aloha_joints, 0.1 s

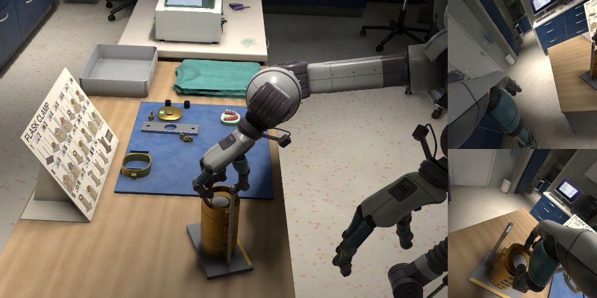R joints 102 16 -69 100 45 -90 57, 744 154 183, 0 0 -100, 95 30 0, 24, tips 24 27 133, 25 88 135, 9 55 79. L joints 83 111 -38 136 81 -73 58, 476 491 322, 1 0 -100, -92 -39 -1, 119, tips 22 14 152, 30 -130 154, 6 -130 154. Torso joints 434. Base. Camera 792 1243 1019, -4 -84 -54, -100 2 4
[1.445, 1.934, -0.657, 2.370, 1.417, -1.274, 1.008, 1.00, 0.022, 0.014, 0.152, 0.030, -0.130, 0.154, 0.006, -0.130, 0.154, 1.779, 0.271, -1.202, 1.746, 0.785, -1.565, 0.992, 0.20, 0.024, 0.027, 0.133, 0.025, 0.088, 0.135, 0.009, 0.055, 0.079, 0.434, 0.000, 0.000, 0.000]

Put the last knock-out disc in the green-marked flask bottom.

[1.444, 1.933, -0.656, 2.370, 1.417, -1.274, 1.008, 1.00, 0.022, 0.014, 0.152, 0.030, -0.130, 0.154, 0.006, -0.130, 0.154, 1.799, 0.266, -1.174, 1.743, 0.815, -1.587, 0.985, 0.21, 0.024, 0.027, 0.133, 0.025, 0.089, 0.135, 0.009, 0.055, 0.084, 0.434, 0.000, 0.000, 0.000]
